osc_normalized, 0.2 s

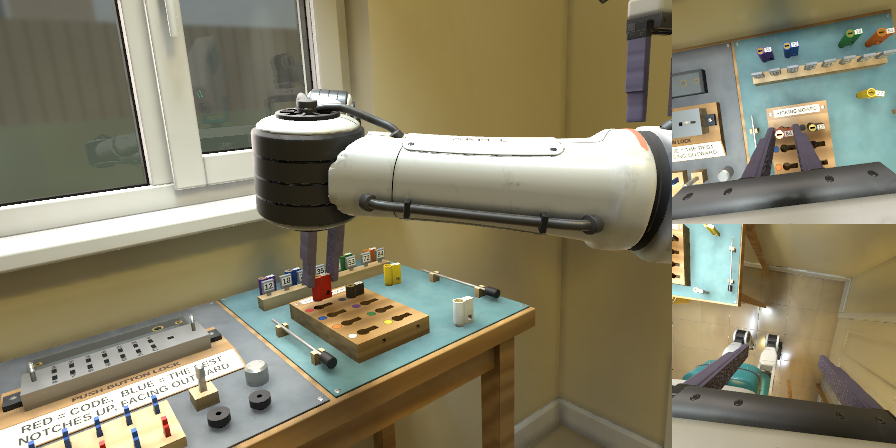R 304 -204 1145, 0 0 -100, 0 -100 0, 128. L 572 284 934, 21 3 -98, 1 -100 -3, 33. Base. Camera -37 627 1174, 83 -52 -22, -55 -83 -9

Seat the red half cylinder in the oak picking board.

[0.000, 0.000, 0.000, 0.000, 0.000, 0.000, -1.00, 0.000, 0.007, -0.026, 0.004, 0.001, -0.001, 0.65, 0.000, 0.000, 0.000]
